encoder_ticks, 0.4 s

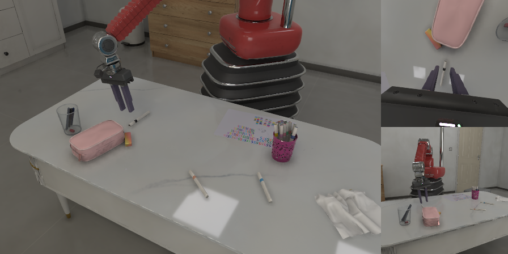R joints -20 78 46 7 64 -27, 685 275 85, -16 6 -99, 67 -72 -16, 36. Camera 730 1416 765, -22 -79 -57, -96 27 -1
1820,2932,2571,2130,2776,1742,36

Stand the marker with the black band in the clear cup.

1776,2997,2511,2014,2793,1870,36
